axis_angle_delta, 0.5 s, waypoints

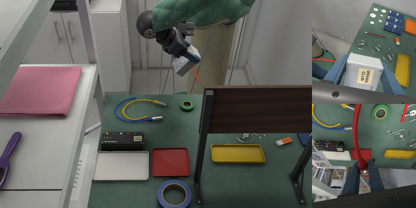R 480 334 259, 39 40 -83, -86 48 -18, 18. L 474 410 299, -67 35 -66, 50 87 -5, 60. Camera 1157 1017 924, -46 -55 -69, -76 65 -1

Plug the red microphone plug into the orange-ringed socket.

right position: 0.5 0.8 -0.1; rotation: 0.79 -0.49 0.36 0.6; gripper: 0.0
left position: -0.1 -0.3 0.1; rotation: -0.82 0.49 -0.31 2.4; gripper: 5.0
